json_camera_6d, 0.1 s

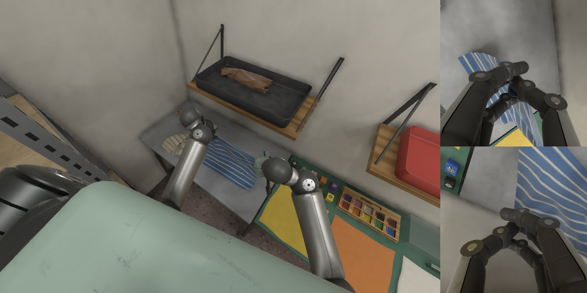R 181 78 687, 8 4 100, -99 10 8, 0, tips 0 -2 143, 23 -7 142, 0 9 149, -23 -9 142. L -44 -58 781, 26 18 95, 79 -61 -10, 0, tips 0 3 143, 23 9 142, 0 -12 150, -23 9 142. Base. Head 23 54. Camera 829, 0 -58 -81
{"right": {"position": [0.181, 0.078, 0.687], "rotation": [0.095, 0.994, -0.052, -0.992, 0.099, 0.080], "gripper": 0.000, "thumb": [0.000, -0.002, 0.143], "index": [0.023, -0.007, 0.142], "middle": [0.000, 0.009, 0.149], "ring": [-0.023, -0.009, 0.142]}, "left": {"position": [-0.044, -0.058, 0.781], "rotation": [-0.557, -0.772, 0.305, 0.788, -0.608, -0.100], "gripper": 0.000, "thumb": [0.000, 0.003, 0.143], "index": [0.023, 0.009, 0.142], "middle": [0.000, -0.012, 0.150], "ring": [-0.023, 0.009, 0.142]}, "base": [0.000, 0.000, 0.000], "head": [0.397, 0.950]}

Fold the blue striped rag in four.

{"right": {"position": [0.188, 0.076, 0.699], "rotation": [0.107, 0.993, -0.054, -0.991, 0.111, 0.081], "gripper": 0.000, "thumb": [0.000, 0.012, 0.135], "index": [0.023, -0.007, 0.141], "middle": [0.000, -0.009, 0.140], "ring": [-0.023, -0.009, 0.141]}, "left": {"position": [-0.038, -0.061, 0.793], "rotation": [-0.565, -0.766, 0.307, 0.779, -0.618, -0.108], "gripper": 0.000, "thumb": [0.000, -0.012, 0.135], "index": [0.023, 0.009, 0.142], "middle": [0.000, 0.007, 0.141], "ring": [-0.023, 0.010, 0.141]}, "base": [0.000, 0.000, 0.000], "head": [0.395, 0.948]}
